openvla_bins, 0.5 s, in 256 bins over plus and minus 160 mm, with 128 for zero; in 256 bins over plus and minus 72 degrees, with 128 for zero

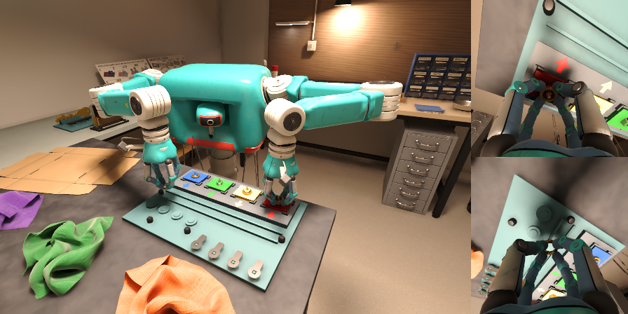R -185 68 634, 3 89 45, 71 -33 62, 14, tips 0 -13 121, 15 0 122, 0 15 122, -15 0 122. L 108 104 612, 2 90 44, -76 30 -58, 21, tips 0 15 123, 17 0 122, 0 -19 122, -17 0 123. Base. Camera 1221, -3 -89 -46

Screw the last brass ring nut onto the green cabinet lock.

180 106 166 127 95 111 0 128 128 128 128 128 128 128 128 128 128 128 128 128 128 128 130 223 176 14 128 128 128 128 129 128 128 128 128 128 129 129 128 128 128
